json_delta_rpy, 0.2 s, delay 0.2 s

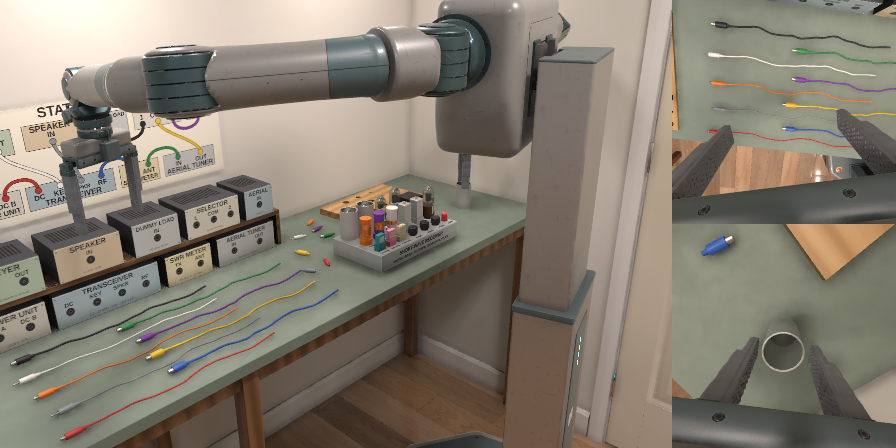R 335 -678 909, 0 0 -100, 50 -87 0, 62. L 653 500 1143, 0 0 -100, 0 -100 0, 128. Base. Camera -340 1255 1577, 49 -79 -37, -86 -51 -3

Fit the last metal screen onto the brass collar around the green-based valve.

{"right": {"position": {"x": 0.0, "y": 0.0, "z": -0.9}}}
